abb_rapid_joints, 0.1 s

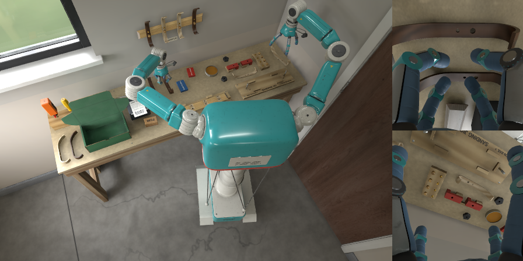R joints 121 60 -97 73 -58 98 126, 511 -272 324, 0 0 -100, -1 100 0, 126, tips 0 -73 123, 72 0 123, 0 72 123, -72 0 123. L joints 80 76 -82 89 -81 79 -85, 495 420 78, -1 0 -100, -39 -92 0, 36, tips 0 28 122, 21 0 120, 0 -21 120, -21 0 120. Torso joints 426. Base. Camera -582 298 1363, 48 -4 -88, -6 -100 1
T_ROB_R: MoveAbsJ [120.8,59.6,-97.1,72.9,-58.2,98.5,125.6], vmax, fine, tool0;
T_ROB_R: g_MoveTo 126.1;
T_ROB_R: Set_thumb [0.0,-72.6,123.2];
T_ROB_R: Set_index [72.4,0.0,123.3];
T_ROB_R: Set_middle [0.0,72.4,123.3];
T_ROB_R: Set_ring [-72.4,0.0,123.3];
T_ROB_L: MoveAbsJ [80.0,76.3,-82.3,88.5,-80.6,79.5,-85.1], vmax, fine, tool0;
T_ROB_L: g_MoveTo 36.2;
T_ROB_L: Set_thumb [0.0,28.5,121.8];
T_ROB_L: Set_index [21.1,0.0,120.5];
T_ROB_L: Set_middle [0.0,-21.1,120.5];
T_ROB_L: Set_ring [-21.1,0.0,120.5];
Set_torso [426.1];
Set_base [0.0,0.0,0.0];

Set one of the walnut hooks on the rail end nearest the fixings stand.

T_ROB_R: Set_thumb [0.0,-72.5,123.2];
T_ROB_R: Set_index [72.3,0.0,123.3];
T_ROB_R: Set_middle [0.0,72.3,123.3];
T_ROB_R: Set_ring [-72.3,0.0,123.3];
T_ROB_L: MoveAbsJ [79.6,76.1,-82.4,88.6,-80.9,78.9,-84.9], vmax, fine, tool0;
T_ROB_L: g_MoveTo 12.7;
T_ROB_L: Set_thumb [0.0,12.5,116.8];
T_ROB_L: Set_index [6.1,0.0,113.5];
T_ROB_L: Set_middle [0.0,-6.1,113.5];
T_ROB_L: Set_ring [-6.1,0.0,113.5];
